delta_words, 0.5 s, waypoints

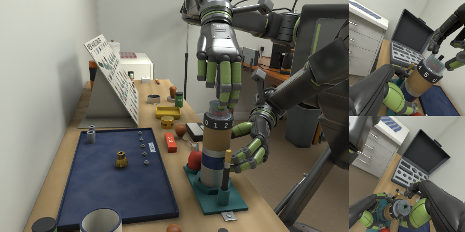R 98 146 499, 0 100 0, 2 0 -100, 50, tips 15 14 124, 24 79 125, 6 80 125, -10 40 66, -22 39 59. L 107 270 504, -88 39 -26, -29 0 96, 68, tips 15 -5 125, 24 -88 125, 7 -88 125, -10 -40 66, -21 -39 60. Base. Camera 350, 1 35 94, 100 -3 0

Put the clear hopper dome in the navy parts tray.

R down 16 away 1 ccw 4 open 1t500499500i500501500r500500500l500501499 L left 9 down 4 near 2 tipaway 0 close 1t501500500i500499500m500500500r500500500l500500500 B500500500
